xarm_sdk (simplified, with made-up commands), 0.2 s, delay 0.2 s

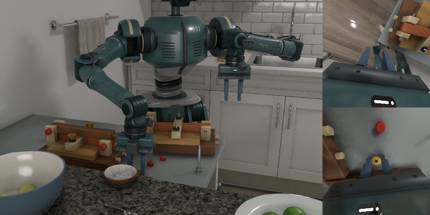R 571 -300 15, 0 0 -100, 47 88 0, 27. L 399 100 168, 0 0 -100, -37 -93 0, 35. Base. Camera 1537 -494 543, -91 26 -31, 27 96 -1
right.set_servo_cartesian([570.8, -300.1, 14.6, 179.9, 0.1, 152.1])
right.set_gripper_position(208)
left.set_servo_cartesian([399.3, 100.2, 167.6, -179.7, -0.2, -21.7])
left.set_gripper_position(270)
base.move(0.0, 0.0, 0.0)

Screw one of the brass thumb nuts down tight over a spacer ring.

right.set_servo_cartesian([568.3, -296.9, 52.0, 180.0, 0.1, 153.9])
right.set_gripper_position(2)
base.move(0.1, 0.1, 0.0)
